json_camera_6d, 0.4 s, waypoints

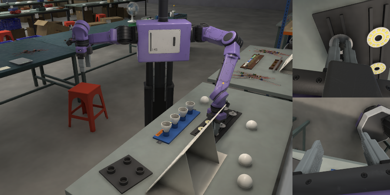R -340 -170 1383, 1 90 43, 16 -42 89, 75. L 366 179 1324, 1 90 43, -48 -37 79, 11. Base. Camera 770, -1 -90 -43
{"right": {"position": [-0.340, -0.170, 1.383], "rotation": [-0.986, -0.065, 0.151, 0.164, -0.425, 0.890], "gripper": 0.075}, "left": {"position": [0.366, 0.179, 1.324], "rotation": [-0.875, 0.216, -0.434, -0.484, -0.372, 0.792], "gripper": 0.011}, "base": [0.000, 0.000, 0.000]}

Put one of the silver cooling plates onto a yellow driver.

{"right": {"position": [-0.340, -0.170, 1.383], "rotation": [-0.986, -0.064, 0.151, 0.164, -0.425, 0.890], "gripper": 0.075}, "left": {"position": [0.335, 0.137, 1.304], "rotation": [-0.875, 0.216, -0.434, -0.484, -0.371, 0.792], "gripper": 0.007}, "base": [0.000, 0.000, 0.000]}
